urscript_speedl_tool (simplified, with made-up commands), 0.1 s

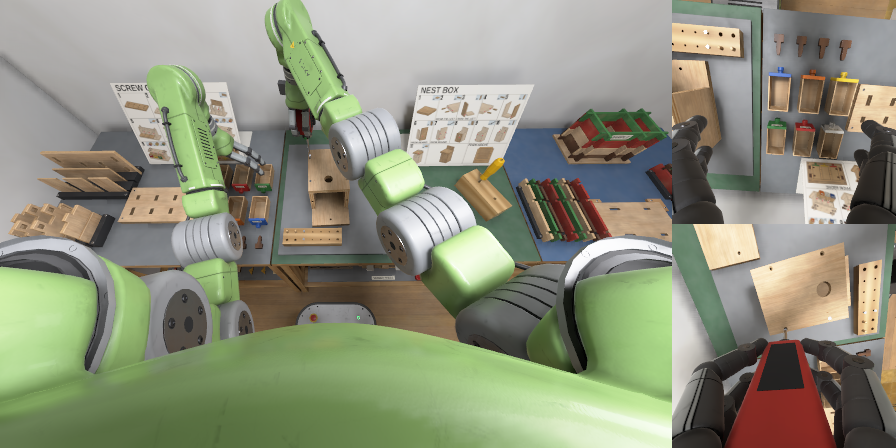R -93 494 557, 0 100 2, -16 2 -99, 34, tips 20 -24 146, 18 25 145, -18 27 146, -18 -23 145. L -310 541 428, 1 100 0, -100 1 -6, 126, tips 18 89 137, 18 -89 137, -18 -89 137, -18 89 136. Base. Head 0 65. Camera 785, 0 91 42, 100 0 0

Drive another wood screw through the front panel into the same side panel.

right: speedl(in_tool([-0.001, 0.000, 0.014, 0.00, 0.00, 0.00]), a=5)
right: rq_move(217)
right: set_thumb([0.000, 0.000, 0.000])
right: set_index([0.000, 0.000, 0.000])
right: set_middle([0.000, 0.000, 0.000])
right: set_ring([0.000, 0.000, 0.000])
left: speedl(in_tool([0.000, 0.000, 0.000, 0.00, 0.00, 0.00]), a=5)
left: rq_move(1)
left: set_thumb([0.000, 0.000, 0.000])
left: set_index([0.000, 0.000, 0.000])
left: set_middle([0.000, 0.000, 0.000])
left: set_ring([0.000, 0.000, 0.000])
set_base([0.000, 0.000, 0.00])
set_head([0.00, 0.00])
